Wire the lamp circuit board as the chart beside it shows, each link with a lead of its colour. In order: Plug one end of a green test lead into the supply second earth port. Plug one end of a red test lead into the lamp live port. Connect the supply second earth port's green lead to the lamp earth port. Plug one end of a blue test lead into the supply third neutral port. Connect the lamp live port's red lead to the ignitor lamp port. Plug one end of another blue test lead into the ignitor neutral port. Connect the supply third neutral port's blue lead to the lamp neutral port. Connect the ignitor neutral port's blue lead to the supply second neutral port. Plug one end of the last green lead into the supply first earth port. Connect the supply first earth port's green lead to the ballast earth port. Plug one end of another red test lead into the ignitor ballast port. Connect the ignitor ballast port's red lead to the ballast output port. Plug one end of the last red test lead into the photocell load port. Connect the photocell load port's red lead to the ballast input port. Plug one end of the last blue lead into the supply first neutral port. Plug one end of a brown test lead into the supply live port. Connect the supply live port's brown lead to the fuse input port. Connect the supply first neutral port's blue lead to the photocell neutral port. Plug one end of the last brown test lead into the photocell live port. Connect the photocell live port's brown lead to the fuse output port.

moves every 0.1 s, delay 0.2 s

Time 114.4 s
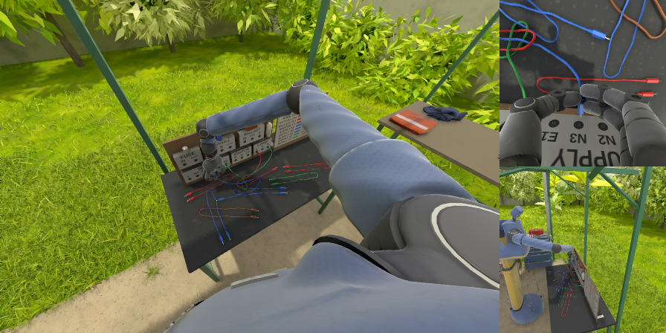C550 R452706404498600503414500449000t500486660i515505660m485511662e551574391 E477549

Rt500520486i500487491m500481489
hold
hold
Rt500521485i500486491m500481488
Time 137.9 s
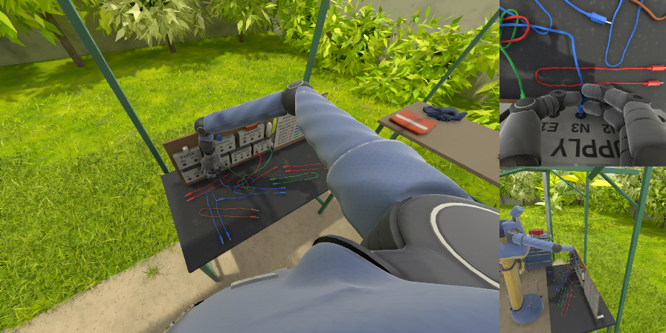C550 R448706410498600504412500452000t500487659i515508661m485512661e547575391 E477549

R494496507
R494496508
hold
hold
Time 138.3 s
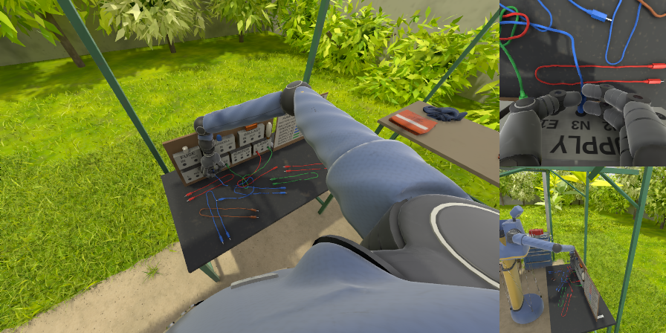C550 R447706412498600504412500452001t500487660i515508661m485512662e545575392 E477549

R497498501
R499498499
R499498499501501500500
hold
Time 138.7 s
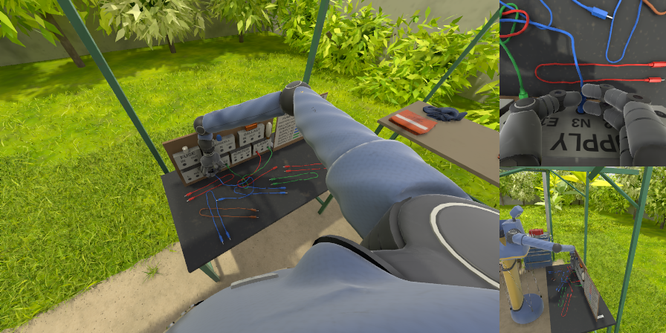C550 R447706412498600504412500452001t500487660i515508661m485512661e545575392 E477549

hold
R499498499
Rt500515489i500490492m500486491
R499499498t500501496i500504497m500500496
Rt500490500i500514499m500510498
R499498498t500488501i500515500m500511499
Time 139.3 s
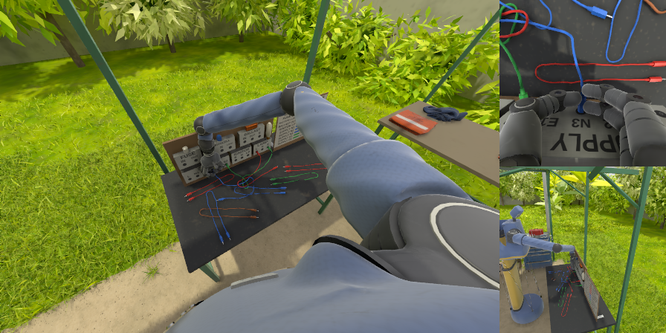C550 R448706412498600504412501452001t500487659i515508660m485512661e546575391 E477549

Rt500488502m500511501
Rt500495500i500505501m500505501
Rt500500499m500501500
hold
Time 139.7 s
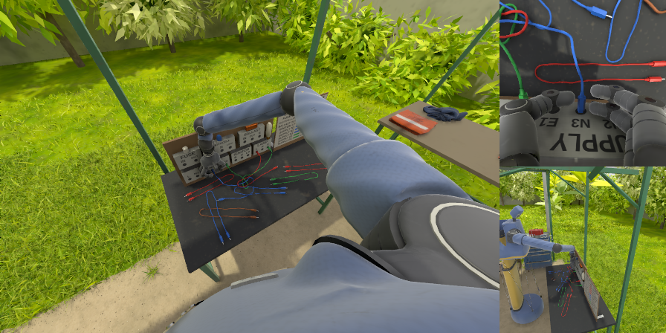C550 R447706412498600504412500453026t500474659i515523660m485523660e546575391 E477549

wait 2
R502492496
R504486492
R508480484e512489502
R513479476e518489502
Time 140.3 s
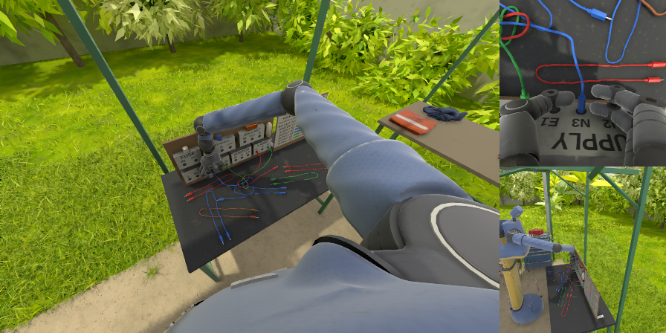C550 R449704410498600505412500453024t500476659i515523660m485523660e547574391 E477549

R519481474500501500500e521489502
R524486476499503500500e524494501
R534489487499508500500
R544493499499512499500
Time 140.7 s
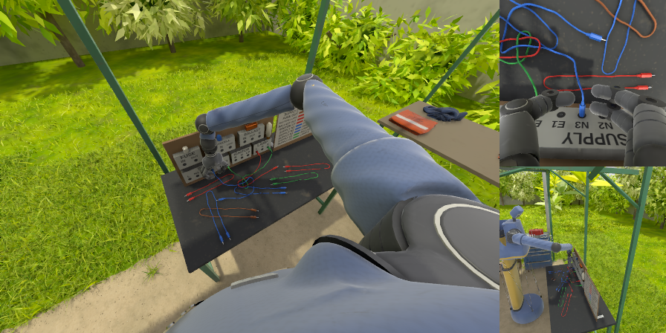C550 R456696401498600505411500454024t500476659i515523660m485523660e556569392 E477549

R553497511498516499500
R556499518498518500500e551501493
R559500522499520500500e552500491
R558499523499520499500e549498490
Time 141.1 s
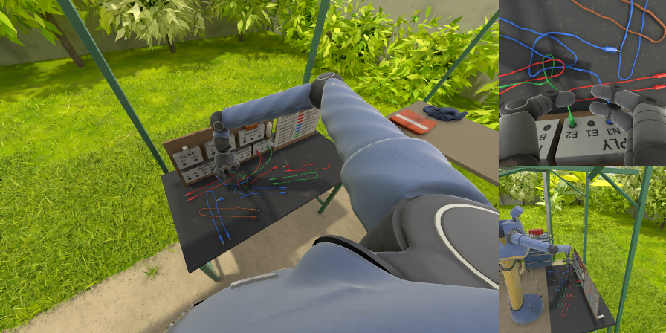C550 R476695404499600504403500474024t500476659i515523660m485523660e576569390 E477549

R558500522499520499500e545501489
R558499523500520499500e546499487
R557499522500519500500e543500486
R558499523499519500500e542498485
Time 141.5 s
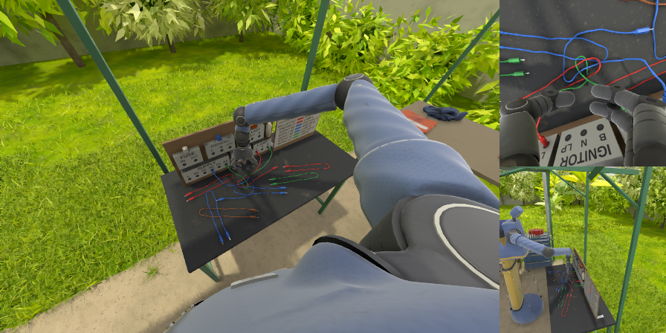C550 R501696414500600503400500503024t500476659i515523660m485523660e596568385 E477549

R559500523499520500500
R559499523500520500500
R558500522500520500500
R558500523500520500500e531500484
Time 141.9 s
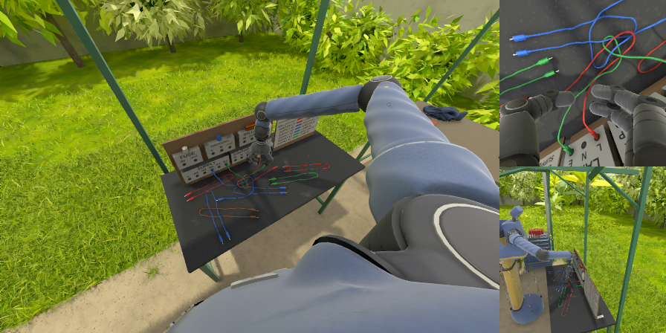C550 R525696423500600502405500531024t500476659i515523660m485523660e613567378 E477549

R556502522500520500500e526499486
R553506521500520500500e521501488
R544517517500520500500
R531526512500518500500
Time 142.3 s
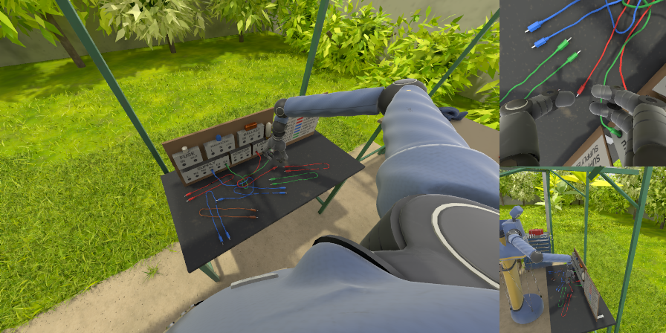C550 R549698433500600501418500557024t500476659i515523660m485523660e625567371 E477549

R519533507500516500500
R509533503500513500500
R503529499500510500500
R500521498501507500500
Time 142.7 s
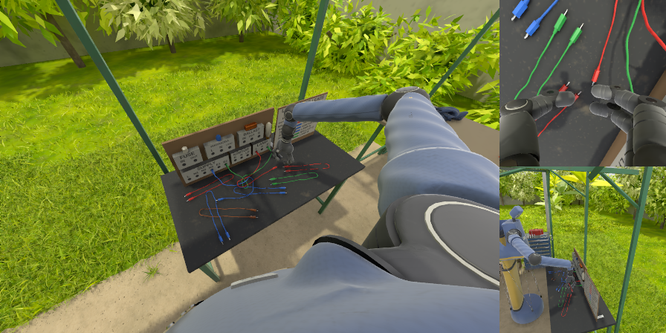C550 R558711436500600499434500575024t500476659i515523660m485523660e626573370 E477549

R499512498501504500500
R499506498501502500500
R499501499
hold
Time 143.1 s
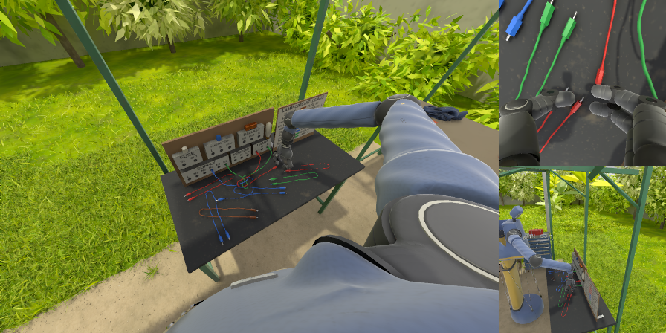C550 R558718436500600500439500580024t500476659i515523660m485523660e625577370 E477549

hold
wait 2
R495501495500502500500
R490504492500504500500e492505504
R485508489500506500500e491506504
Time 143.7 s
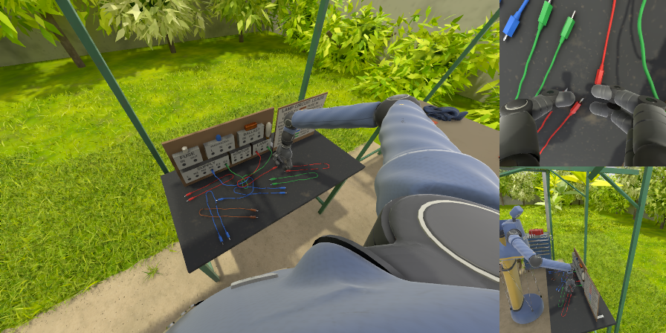C550 R558718436500600500440500580024t500476659i515523660m485523660e625578370 E477549

R483508488500507500500
R483507494500506500500
R484503504
R486501511500501500500
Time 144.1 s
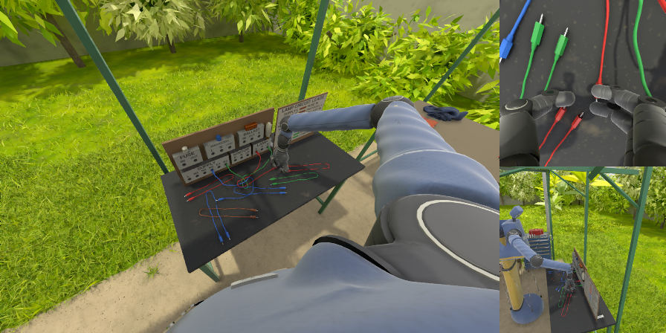C550 R552722433500600500447500585024t500476659i515523660m485523660e621580371 E477549

R488499512
R491498509
R495498505
R499498502
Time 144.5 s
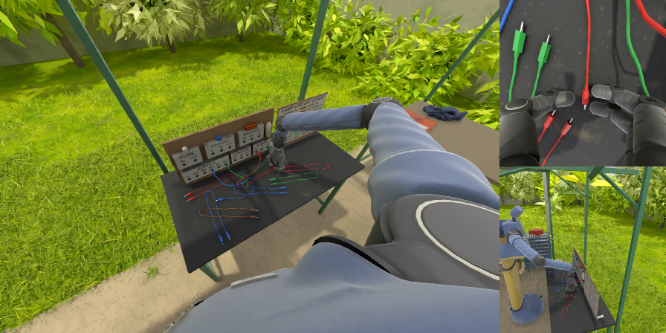C550 R547723437500600500448500586024t500476659i515523660m485522660e616582374 E477549

hold
hold
Rm500501501
R499498499
hold
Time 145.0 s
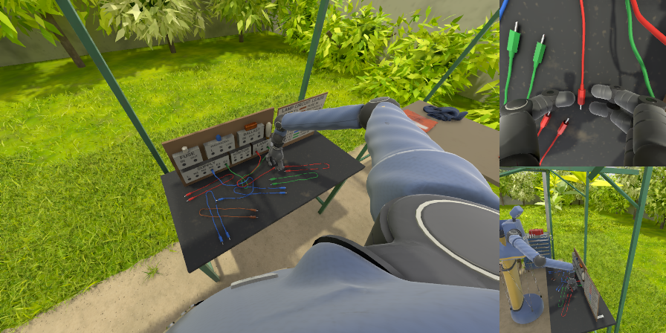C550 R546723438500600500448500585024t500476659i515523660m485523661e615582374 E477549

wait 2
R498503498
R497508497
R497511497m500500499
R498510497
R499507498
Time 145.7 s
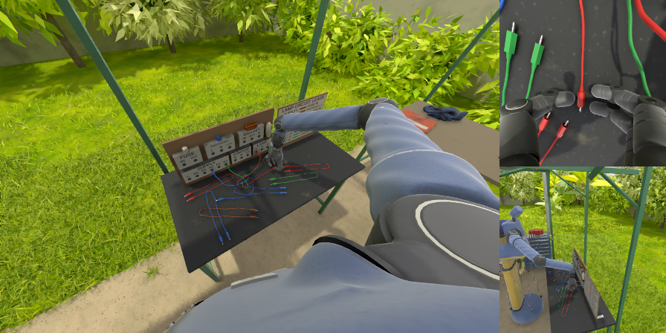C550 R546725438500600500448500586024t500476659i515523660m485523661e614584375 E477549

hold
hold
R500497498t500504500i500496500m500496500
R500496498t500505500i500495500
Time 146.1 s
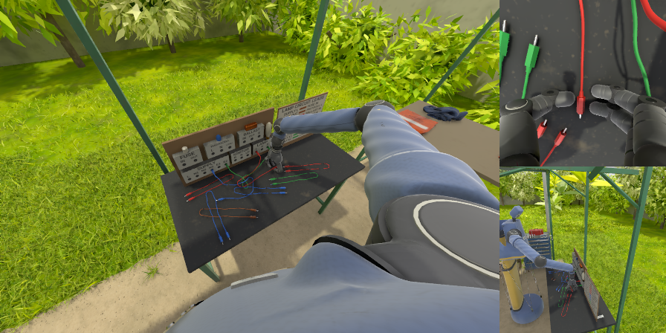C550 R545728438500600500448500586024t500476658i515523660m485522660e613585375 E477549

R500496499i500495500m500496500
Rt500503500i500495500m500496500
Rt500503500i500495500m500496500
Ri500495500m500496500
